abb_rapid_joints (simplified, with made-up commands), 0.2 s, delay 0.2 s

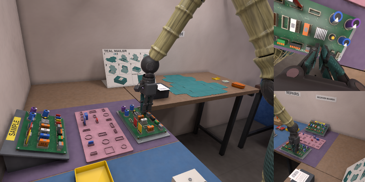R joints 154 17 -14 124 -18 -27 -29, 573 -412 46, 0 0 -100, 42 -91 0, 10. Torso joints 539. Base. Camera 650 370 448, -3 -93 -37, -100 1 6
MoveAbsJ [153.6,16.7,-14.3,123.7,-18.0,-27.3,-28.9], v10, fine, tool0;
g_MoveTo 10.0;
Set_torso [539.4];
Set_base [0.0,0.0,0.0];

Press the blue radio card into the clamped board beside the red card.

MoveAbsJ [154.2,15.3,-13.5,121.9,-14.7,-29.7,-25.5], v100, fine, tool0;
